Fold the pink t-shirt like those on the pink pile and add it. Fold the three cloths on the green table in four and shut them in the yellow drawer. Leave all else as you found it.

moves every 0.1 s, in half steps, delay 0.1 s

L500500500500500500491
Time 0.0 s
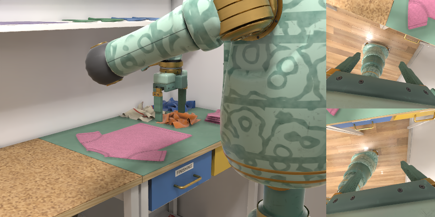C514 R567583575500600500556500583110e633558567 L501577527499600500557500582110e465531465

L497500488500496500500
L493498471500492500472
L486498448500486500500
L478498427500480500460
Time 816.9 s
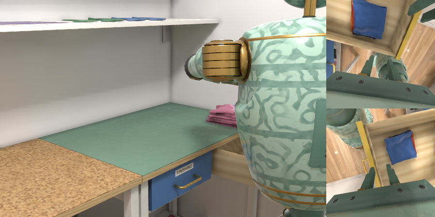C514 R634627605474597502428480566033e697595555 L599620591505600502580497440037e525548587

R527502485520502516500e517516416 L468478514506492501500
R526504488520502514500 L469478516506492501505
R528504487520502514500 L467476518506492501500
R527504485519502512503 L463476517506490499504
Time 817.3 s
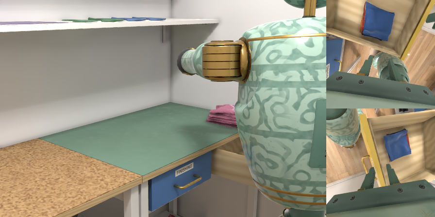C514 R640627602463592517432462562033e700598536 L592615595505600507584500445042e519544587

R527508485517504510500 L459476518506488499500
R528510487514502509500 L457476518506488499503
R526512488514502507500 L457476518506488499500
R526514488514502507500e484502434 L457478518504490499503
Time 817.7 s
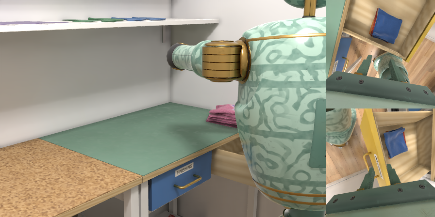C514 R646629600457586528436449558036e700598520 L582610599506599512588501453049e509539584

R524516488512502507500e479502439 L457480517503490497500
R522516489512502507500 L455480517503490497504
R518516490512502507500 L455480517506490499500
R516518490512502507503 L455480517506490499503
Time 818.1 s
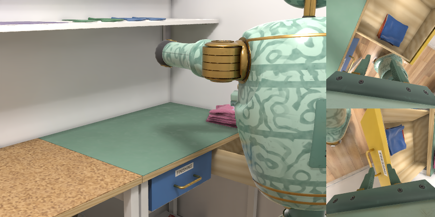C514 R651633597453580537440440554036e696597508 L573606602507598516592500460056e499536580

R513518493512502507500 L455480519504488499500
R511518495512502505500 L453482519504488499504
R510518498509502504500 L453484517506488499500
R507518496507500504500 L455484517506490499504
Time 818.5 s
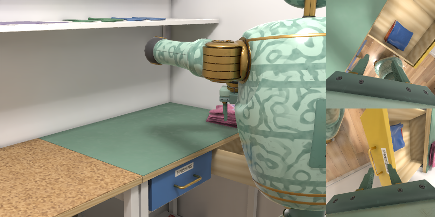C514 R653637597450575544444434549039e692597501 L563602607507598520595500468063e491534575

R503518497505500505500 L453484519506490499500
R504518499 L453484519504488499503
R504518499503500503500 L453484517504488499500
R502520500503500503500e485506495 L453486517506488501504
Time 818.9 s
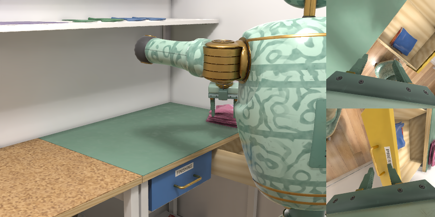C514 R654641596448572546446430547039e690597499 L552598611506597524597500476070e483533570

R502522500503500503500 L453486517506488501500
R502522500503500503500 L453486517504490499504
R502522500 L453488517504490499500
R501520498502500501500 L452490516506488499500
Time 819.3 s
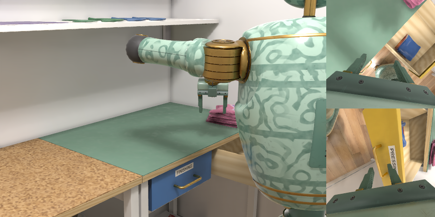C514 R655645596446570547447428546039e688598498 L543596614505596528599500483078e479532565

R500516498503500503500 L462492513504490499500
R500514500 L471494509502494500500
L485496506
hold
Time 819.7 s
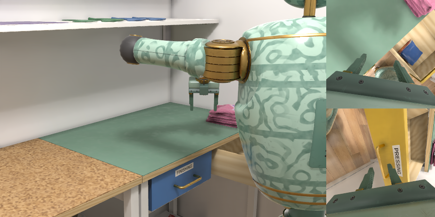C514 R655649596445568548449427545039e687599498 L536594617504595530599499489078e474532560

hold
hold
R497504503
R493510506
R490514509
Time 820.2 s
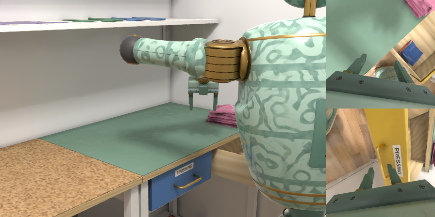C514 R654650597445568548449427545039e686600499 L536594617504595530599500489078e474532560

R486518511
R485520514e479516515
R485520514500500500497
R485520514
